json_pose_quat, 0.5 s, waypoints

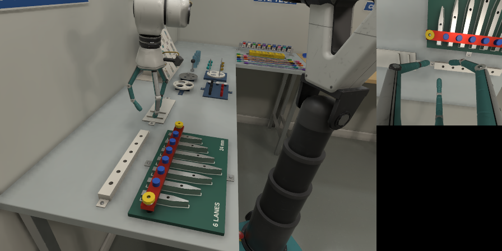R 438 -248 126, 1 -5 -100, 79 61 -2, 59, tips 0 -36 199, 31 18 199, -31 18 199. Base. Camera 539 383 473, -30 -79 -54, -95 31 7
{"arm": {"position": [0.438, -0.248, 0.126], "rotation": [0.013, 0.442, 0.897, -0.019], "gripper": 0.059, "thumb": [0.000, -0.036, 0.199], "index": [0.031, 0.018, 0.199], "middle": [-0.031, 0.018, 0.199]}, "base": [0.000, 0.000, 0.000]}

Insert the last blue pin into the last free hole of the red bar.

{"arm": {"position": [0.486, -0.282, 0.122], "rotation": [0.001, 0.442, 0.897, -0.001], "gripper": 0.060, "index": [0.032, 0.018, 0.199]}}
